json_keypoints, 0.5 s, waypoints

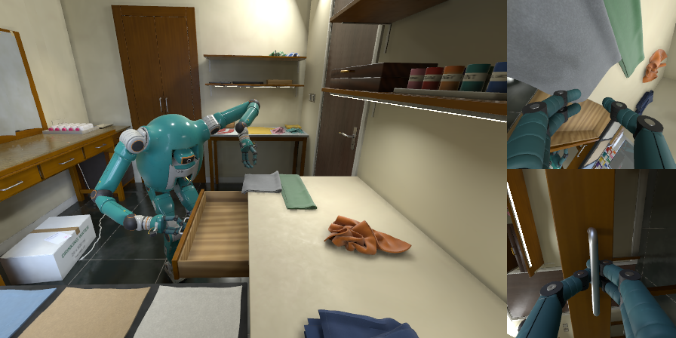R 480 -216 725, 68 73 -8, -5 -6 -100, 0, tips 0 0 143, 12 1 145, -12 3 144. L 475 223 916, 62 -22 -75, 77 0 64, 30, tips 0 24 146, 12 -23 147, -12 -23 146. Base. Camera 1329 -631 1347, -66 67 -36, 71 71 1
{"right": {"points": [398.3, -302.6, 734.1, 480.9, -215.0, 734.7, 479.8, -216.2, 714.7], "thumb": [0.0, -0.2, 142.8], "index": [11.5, 1.3, 145.2], "middle": [-11.5, 2.5, 144.1]}, "left": {"points": [400.2, 249.9, 1005.7, 494.4, 223.1, 931.9, 455.6, 223.1, 899.6], "thumb": [0.0, 24.5, 145.6], "index": [11.5, -23.1, 146.6], "middle": [-11.5, -23.1, 146.5]}, "base": [0.0, 0.0, 0.000]}

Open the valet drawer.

{"right": {"points": [387.1, -314.0, 734.0, 469.7, -226.4, 734.6, 468.6, -227.5, 714.7], "thumb": [0.0, 22.4, 126.8], "index": [11.5, -18.3, 133.3], "middle": [-11.5, -14.3, 134.4]}, "left": {"points": [400.1, 249.7, 1005.9, 494.3, 223.0, 932.1, 455.3, 222.9, 899.7], "thumb": [0.0, 24.6, 145.7], "index": [11.5, -23.0, 146.8], "middle": [-11.5, -23.2, 146.8]}}
